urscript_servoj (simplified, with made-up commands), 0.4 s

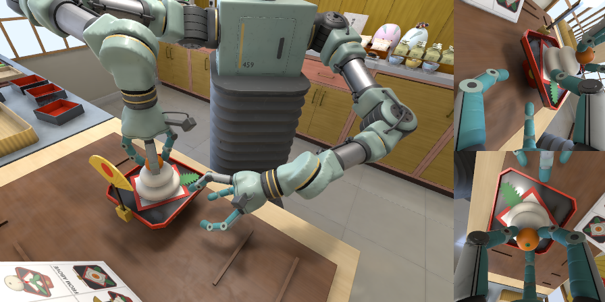R joints 119 56 -122 118 127 -91 127, 426 -300 165, 0 0 -100, 71 -70 0, 39, tips 0 -29 144, 22 12 143, -24 15 145. L joints 69 12 -86 79 -76 45 -75, 483 -186 87, -14 -86 -49, -19 -47 86, 78, tips 0 47 147, 41 -24 146, -41 -24 147. Torso joints 346. Base. Camera 816 -183 515, -77 10 -63, 8 100 5
right: servoj([2.0702, 0.9825, -2.1233, 2.0558, 2.2232, -1.5927, 2.2245])
right: rq_move(186)
right: set_thumb([0.000, -0.029, 0.144])
right: set_index([0.022, 0.012, 0.143])
right: set_middle([-0.024, 0.015, 0.145])
left: servoj([1.1963, 0.2092, -1.5053, 1.3845, -1.3205, 0.7837, -1.3013])
left: rq_move(114)
left: set_thumb([0.000, 0.047, 0.147])
left: set_index([0.041, -0.024, 0.146])
left: set_middle([-0.041, -0.024, 0.147])
set_torso([0.346])
set_base([0.000, 0.000, 0.0000])

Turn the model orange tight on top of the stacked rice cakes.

right: servoj([2.1360, 0.9569, -2.2174, 2.0558, 2.2181, -1.5229, 2.6852])
right: rq_move(160)
right: set_thumb([0.000, -0.035, 0.147])
right: set_index([0.030, 0.017, 0.147])
right: set_middle([-0.030, 0.017, 0.147])
left: servoj([1.4604, -0.0513, -1.6742, 1.0699, -1.3708, 1.1556, -1.4496])
left: set_thumb([0.000, 0.048, 0.147])
left: set_index([0.041, -0.024, 0.147])
left: set_middle([-0.040, -0.023, 0.147])
set_base([0.000, 0.000, 0.0002])
